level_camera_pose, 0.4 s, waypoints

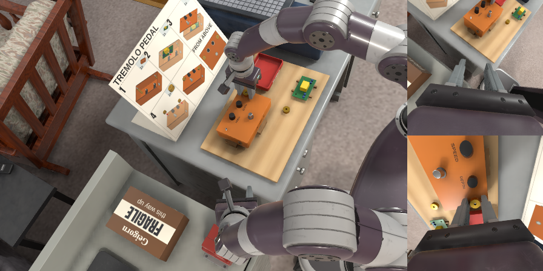R -59 995 633, 0 100 0, -88 0 48, 30. L -87 901 271, -1 73 68, 100 1 0, 44. Base. Camera 1827, -18 88 44, 98 19 0
R485749408500600500412500548030 L478725318499573568600501500044 B500500500

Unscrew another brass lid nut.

R485749408500600500487500599030
